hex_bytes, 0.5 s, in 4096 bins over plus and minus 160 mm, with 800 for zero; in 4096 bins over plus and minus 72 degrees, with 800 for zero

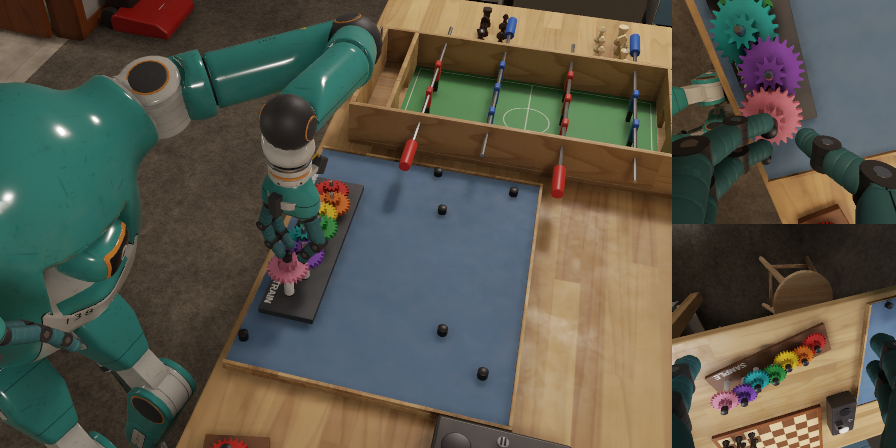R -331 701 455, 26 96 11, 36 -20 91, 126, tips 0 -75 146, 12 74 147, -12 74 147. L -62 817 789, -1 100 0, 82 0 -58, 17, tips 0 18 145, 12 -16 147, -12 -16 147. Base. Camera 952, 0 70 72, 100 0 0

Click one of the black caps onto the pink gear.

8008008008008008000008008008008008008008008008007FF7F383B800800800DDB800800800800800800800800800800800800
